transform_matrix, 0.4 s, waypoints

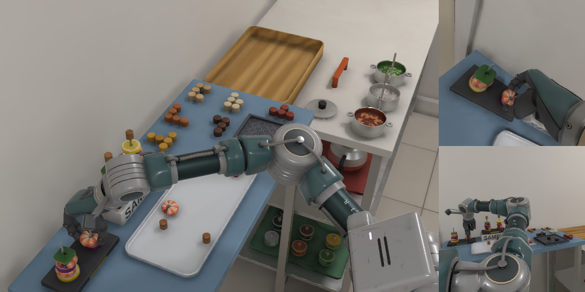R 680 5 43, 1 0 -100, 99 16 1, 35, tips 14 21 124, 24 71 126, 6 71 125, -10 43 57, -22 41 52. Base. Camera 27 513 957, 42 -64 -65, -83 -55 0
matrix: -0.158 0.987 0.006 0.680 0.987 0.158 -0.001 0.005 -0.001 0.006 -1.000 0.043; gripper: 0.035; thumb: 0.014 0.021 0.124; index: 0.024 0.071 0.126; middle: 0.006 0.071 0.125; ring: -0.010 0.043 0.057; little: -0.022 0.041 0.052
base: 0.000 0.000 0.000

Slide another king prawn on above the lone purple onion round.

matrix: -0.158 0.987 0.005 0.681 0.987 0.158 -0.002 0.004 -0.002 0.005 -1.000 0.042; gripper: 0.037; thumb: 0.014 0.019 0.124; index: 0.024 0.072 0.126; middle: 0.006 0.072 0.126; little: -0.021 0.041 0.052
